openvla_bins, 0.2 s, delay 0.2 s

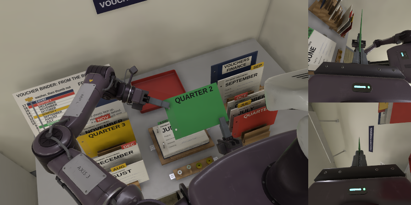R 246 65 899, -32 -95 -1, -11 3 99, 1. L 41 9 877, 95 28 10, 11 -3 -99, 1. Base. Camera 1034, -9 -57 -82

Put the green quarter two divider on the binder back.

128 128 128 128 128 128 1 128 128 128 128 128 128 44 128 128 128
